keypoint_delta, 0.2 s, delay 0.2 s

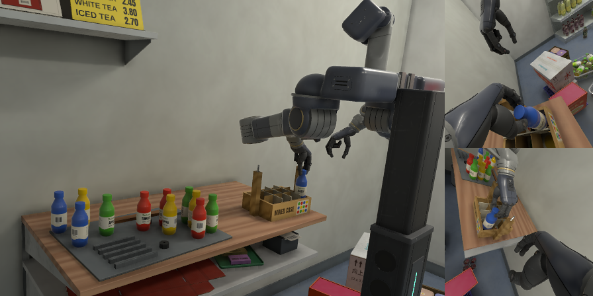R 559 315 1701, 0 100 0, -99 0 16, 38, tips 15 21 124, 24 73 125, 7 73 125, -9 40 66, -21 39 60. L 381 381 1595, 1 100 -1, -62 0 -79, 23, tips 15 -28 124, 24 -66 125, 6 -65 125, -10 -43 56, -22 -42 51. Base. Camera 564, 1 19 98, 100 -8 0

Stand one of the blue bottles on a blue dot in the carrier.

R500500500505500499496500501t500500500i500499500m500499500r500500499l500500499 L497536502513500510494500487t501487497i499508498m500506498r500500500l501501501 B500500500
